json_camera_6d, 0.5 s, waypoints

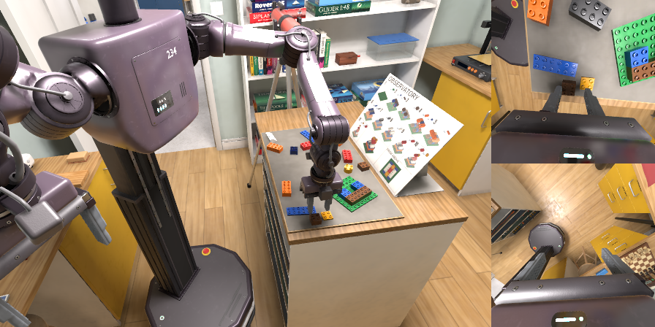R -229 137 355, 7 78 62, -44 58 -68, 110. L 230 139 887, 8 78 62, 99 -14 5, 44. Base. Camera 1557, -8 -78 -62
{"right": {"position": [-0.229, 0.137, 0.355], "rotation": [0.897, 0.219, -0.384, -0.436, 0.584, -0.684], "gripper": 0.110}, "left": {"position": [0.230, 0.139, 0.887], "rotation": [-0.128, -0.609, 0.782, 0.989, -0.141, 0.052], "gripper": 0.044}, "base": [0.000, 0.000, 0.000]}

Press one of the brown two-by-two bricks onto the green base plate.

{"right": {"position": [-0.228, 0.137, 0.355], "rotation": [0.897, 0.218, -0.385, -0.436, 0.585, -0.684], "gripper": 0.110}, "left": {"position": [0.220, 0.144, 0.882], "rotation": [-0.104, -0.612, 0.784, 0.992, -0.126, 0.033], "gripper": 0.044}, "base": [0.000, 0.000, 0.000]}
